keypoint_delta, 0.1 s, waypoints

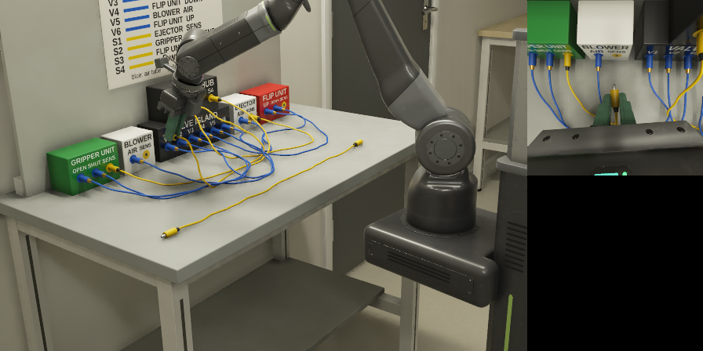R -231 484 1621, -34 92 21, 54 0 84, 13. Base. Camera 589, -1 35 94, 100 4 0

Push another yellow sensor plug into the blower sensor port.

R472556514510499521499499498 B500500500
